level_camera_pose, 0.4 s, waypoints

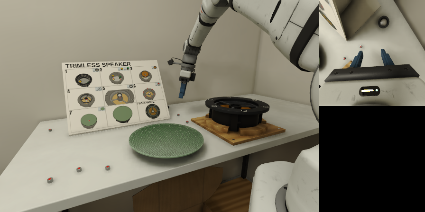R 109 179 843, -18 98 4, 25 1 97, 54. Camera 276, -1 27 96, 100 2 0
R527545461482598504525501597054

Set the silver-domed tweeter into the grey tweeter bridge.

R509556478477597508534500594054
